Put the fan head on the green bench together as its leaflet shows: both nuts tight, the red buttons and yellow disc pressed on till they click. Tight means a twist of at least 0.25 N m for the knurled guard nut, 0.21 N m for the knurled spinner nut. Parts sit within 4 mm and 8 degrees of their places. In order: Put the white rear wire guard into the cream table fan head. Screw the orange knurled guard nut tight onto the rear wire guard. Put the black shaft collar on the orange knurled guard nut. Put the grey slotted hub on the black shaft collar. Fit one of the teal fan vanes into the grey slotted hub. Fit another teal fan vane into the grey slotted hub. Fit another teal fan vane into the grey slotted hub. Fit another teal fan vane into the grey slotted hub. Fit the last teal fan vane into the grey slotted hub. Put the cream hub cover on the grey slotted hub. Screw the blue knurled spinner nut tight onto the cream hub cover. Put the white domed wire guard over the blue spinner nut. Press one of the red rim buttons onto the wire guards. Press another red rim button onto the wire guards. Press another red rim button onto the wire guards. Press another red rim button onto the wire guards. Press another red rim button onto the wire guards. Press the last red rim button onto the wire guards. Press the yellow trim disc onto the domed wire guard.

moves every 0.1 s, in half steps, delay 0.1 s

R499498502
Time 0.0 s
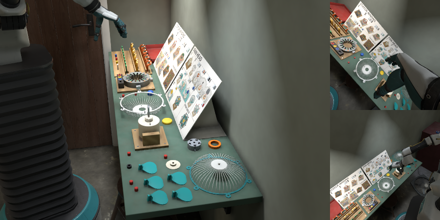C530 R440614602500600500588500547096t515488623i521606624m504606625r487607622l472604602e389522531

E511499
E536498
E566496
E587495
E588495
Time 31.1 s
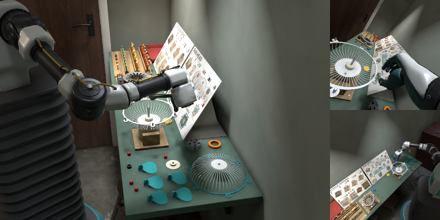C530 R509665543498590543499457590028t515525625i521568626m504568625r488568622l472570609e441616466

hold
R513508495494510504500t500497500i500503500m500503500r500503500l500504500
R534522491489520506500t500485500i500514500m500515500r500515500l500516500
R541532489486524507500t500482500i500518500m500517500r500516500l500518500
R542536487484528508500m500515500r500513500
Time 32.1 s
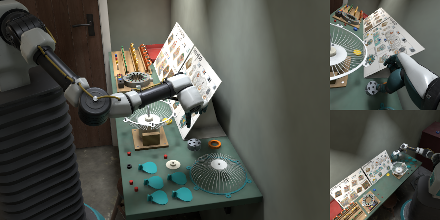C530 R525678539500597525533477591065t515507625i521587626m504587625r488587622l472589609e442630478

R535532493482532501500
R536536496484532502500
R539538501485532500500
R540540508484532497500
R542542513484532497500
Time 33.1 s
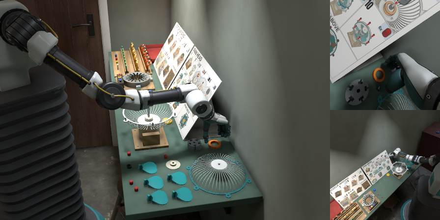C530 R548701541503600496580500560065t515507625i521587626m504587625r488587622l472589609e449638515

R496498500497504497500
hold
hold
hold
R492494499500500500500
R492502499
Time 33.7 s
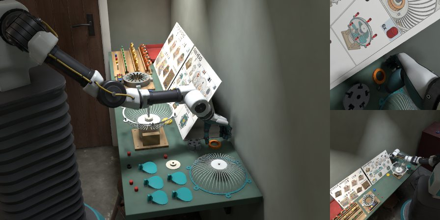C530 R549703541505600493583500556065t515507625i521587626m504587625r488587622l472589609e448639518

R491514496
R490520498
R490518498
R489510500
hold
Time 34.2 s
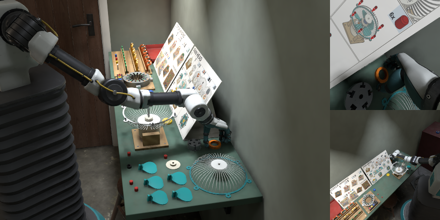C530 R549708541504600493583500556065t515507625i521587626m504587625r488587622l472589609e449638520

hold
hold
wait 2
R491492496
hold
R490492498
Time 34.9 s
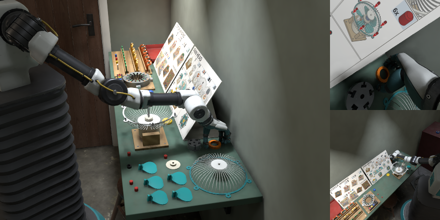C530 R548708541504600493583500556065t515507625i521587626m504587625r488587622l472589609e449638521

hold
hold
R494494500t500505500i500497500m500495500r500496500l500495500
hold
R493496501m500495500r500496500l500496500
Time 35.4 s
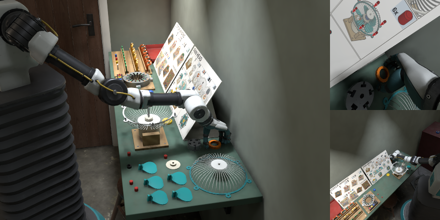C530 R549708541504600493583500556061t515509625i521585626m504584625r488585622l472585610e449638520

Rt500504500i500497500m500495500r500495500l500496500
Rt500504500i500496500m500495500r500495500l500496500
Rm500495500r500495500l500496500
Rt500504500i500496500m500495500r500495500l500496500
Rt500504500i500495500m500495500r500494500l500496500
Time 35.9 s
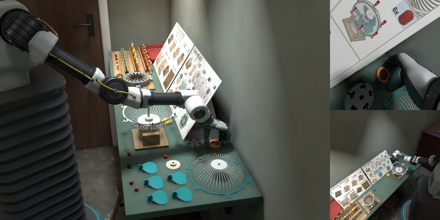C530 R549709541504600493583500556050t515514625i521581626m504577626r488578622l472579609e450637521

R489490500t500499500m500500499r500494500l500496500
R489484500i500494500r500494500l500496500
R492472499i500494500r500494500l500495500
R492464499501500498500t500502499i500498499r500499500l500498500
R492474499t500508499i500498499m500498500
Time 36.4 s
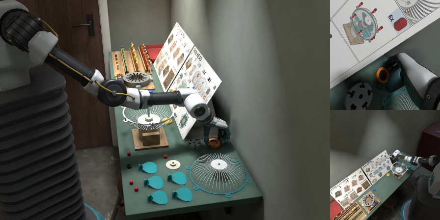C530 R549705541504600493583500556049t515512625i521575626m504577625r488569622l472573609e449638520

R493488497t501514499i500497499m500497500
Rt501512499i500495499
R494494500i500493499m500497500l500499500
Ri500492499m500496499r500499500
hold
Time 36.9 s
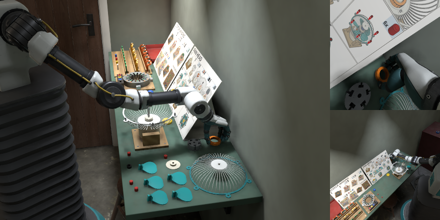C530 R549704541505600493583500556046t515516624i521577625m504577625r488571622l472572609e448639518

R487480495
R477456488
R467436482
R454428485499500502500
R444424489
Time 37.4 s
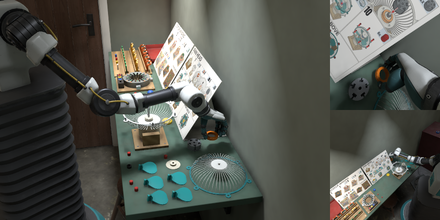C530 R544694539505600493583500556046t515516624i521577625m504576625r488570622l472572609e444643509

R434422496497500501500
R426422506
R419426516497500501500
R415432523
R412442528499502502500
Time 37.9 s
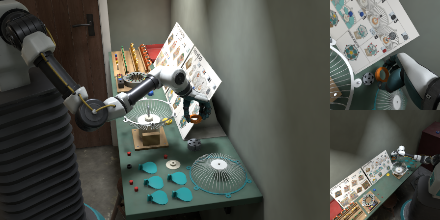C530 R525675540505599491583501556046t515516624i521577625m504576625r488570622l472572609e436644490

R410450534499502502500
R408458537497502501500
R405466536
R399476534501500498500
R398486531
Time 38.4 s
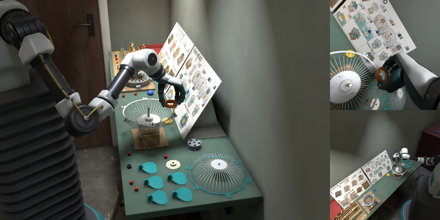C530 R501664550505599490583501555046t515516624i521577625m504576625r488570622l472572609e428648487

R399502523501498498500
R411520515502498496500
R445550507
R480570502
R497568501
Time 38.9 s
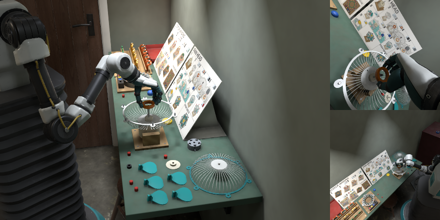C530 R481670554509599491583498556046t515516624i521577625m504576625r488570622l472572609e407662496

R500550500
R496524498
R496506498
hold
hold
hold
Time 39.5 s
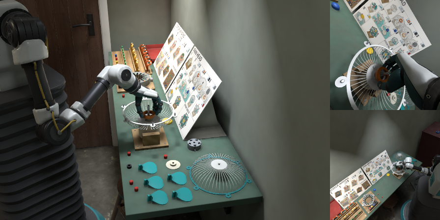C530 R481679554508599491583498556046t515516624i521577625m504576625r488570622l472572609e400663496

hold
R497498501
R499500502
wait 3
R496500498499500502500
R496502498
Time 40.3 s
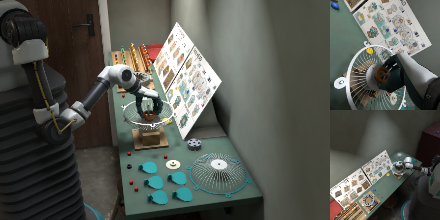C530 R482680554508599491583498556046t515516624i521577625m504576625r488570622l472572609e400663497

R498506499501500503500
R497508501
R497506501
R496506500
R496506498
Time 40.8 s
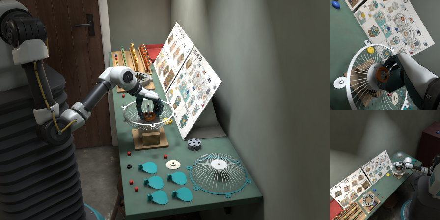C530 R482682554506599491583500556046t515516624i521577625m504576625r488570622l472572609e401663496

hold
R498500499
hold
hold
R498502499503492503500t501508499i499495499
R500502496508484508500t500502500i500499500m500499500
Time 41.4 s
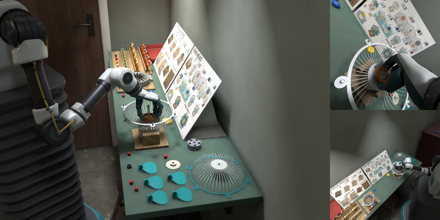C530 R481683554506599492583500557046t515515624i521576625m504575625r488570622l472572609e400663496

R506504490511482509500t500499500i500502500m500502500r500501500l500501500
R514504487511484509500t499497500i500504500m500504500r500504500l500504500
R534500492507490505500t499496500i500505500m500506500r500506500l500506500
R542496503504496502500
R508496516t500499500
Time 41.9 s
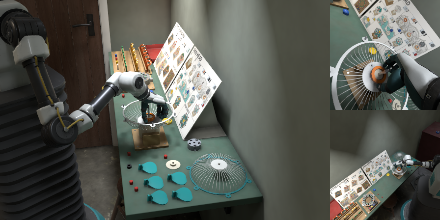C530 R487684552500600499575501567057t516508624i521581625m504580625r488574622l472576609e411653480

R467496527t500503500
R455496544t503504500
R461496551t507507500
R450494527t507511500
R441496486t504511500
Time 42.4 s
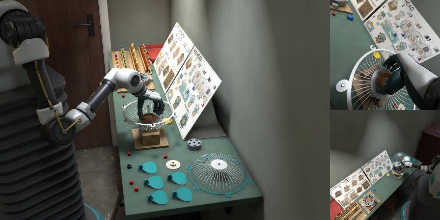C530 R481684561500600500574500567061t515506624i521582625m504581625r488576622l472578609e406661493

R471498455t501504500m500501500r500507500l500507500
R518500447t499500500r500506499
R539502443t498498500
R543500449m500495500r500499499
R549498486m500495500
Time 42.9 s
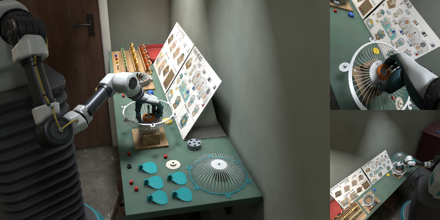C530 R481684550500600500574500567059t516512624i522587625m504584625r488584621l472584609e408652475

R549496527i499495500m500499500r500499500
R512496544i500499500
R467496538m500501500
R454496543t504504501
R462496549t509508501
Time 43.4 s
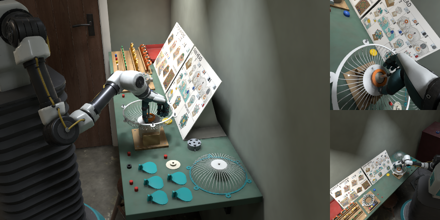C530 R484684556500600499574501567063t508504623i521582625m504582625r488583621l472585609e411656484

R453496524t509511501
R442498484t505512500
R473498456t501504500
R517498449t498499500
R542500446
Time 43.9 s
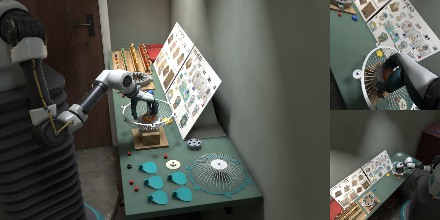C530 R476683556500600501574499567055t518514624i521582625m504585625r488587622l472585609e401659486

R545500450r500496500
R550500484i498496500m500496500r500499500
R547498526t499499500m500499500
R510494543
R467494538m500501500
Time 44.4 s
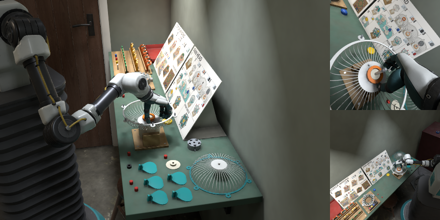C530 R489684552499600500574500567058t514509624i521582625m504582625r488583621l472585609e414651478

R456494542
R462496549t509508501i501500500
R452496526t508512501
R443496485t505512500
R474498454t501503500
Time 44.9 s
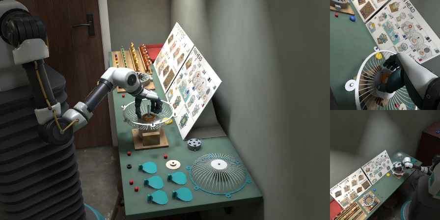C530 R477684561500600500574500567055t516512625i521582625m504583625r488583621l472585609e403662495

R516498446t498499500
R541500444t498497500
R544502451t498498500m499494500r500496500
R551500487i498496500m500495500r500499500
R549498527i498495500m500499500
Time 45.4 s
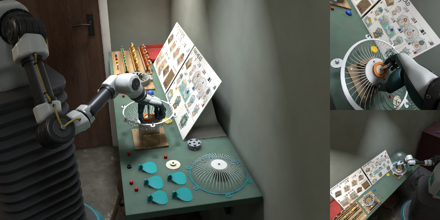C530 R484684548500600500574500567057t515512624i522584625m504583625r488583621l472585609e411648471

R510496543i499499500
R467496538
R456496542i501500500
R462496549t509508501
R453496524t509512501
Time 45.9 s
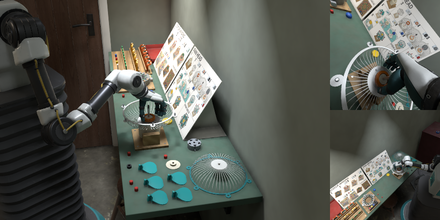C530 R482684558500600500574500567066t511501624i521582625m504582625r488582621l472585609e408659489

R442496482t505513500
R472498453t501504500
R517500449t498499500
R542502446t497497500
R545500450r500496500
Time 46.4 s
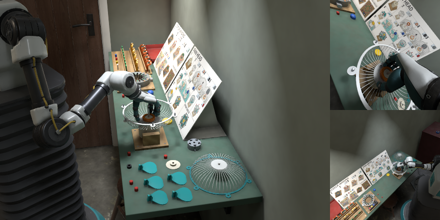C530 R478684553500600500574499567057t516513624i522584625m504587626r488584621l472585609e405656481

R550500484m500495500r500499500
R550498525t500499500i499495500m500499500
R512496544i499499500r500501500
R468496541
R456496542m500501500
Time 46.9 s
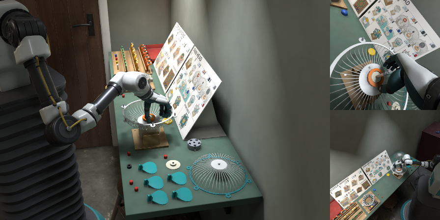C530 R487684554500600500574501567060t509507624i521582625m504582625r488583621l472585609e413654482

R465496548t509508501
R471496518t509512501
R474498480t505514500
R481500473t502508500
R491498485t498500500
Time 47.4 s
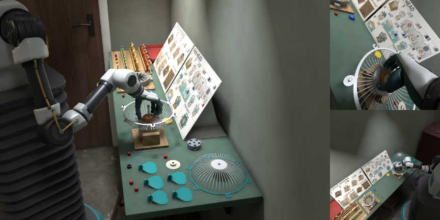C530 R478684558500600500574500567053t518514624i521582625m504582625r488583621l472585609e404660490

R496498498t497497500
Rt497496500
R492496503
R477496503
R466498503
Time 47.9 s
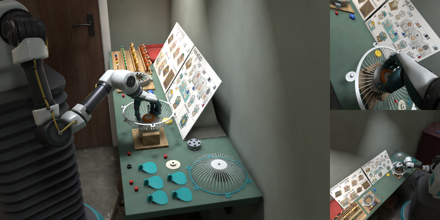C530 R477684557500600500575500567055t515512624i521582625m504582625r488583621l472585609e403659488

R489498485
R523498462r500496500
R540500445r500494500
R546500448m499495500r500495500
R553500483m499494499r500499500
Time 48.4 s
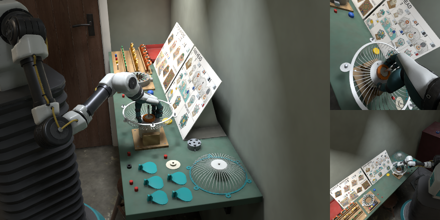C530 R481684551500600500574500567060t515512624i521587625m504585625r488582622l472585609e408652476

R550498525i500495500m500498500r500501500
R510496543m501500500
R467496538i501500500m500502501
R455496544t504504500
R462496549t509508501i500501500m500501500
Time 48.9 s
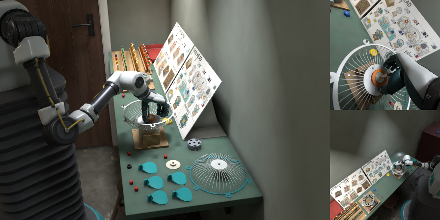C530 R484684556500600500574500567063t508504624i521582625m504582625r488583622l472585609e410656484

R453496524t509512501
R444498483t505512500
R471498455t501504500
R516498446t498499500
R540502445t497497500
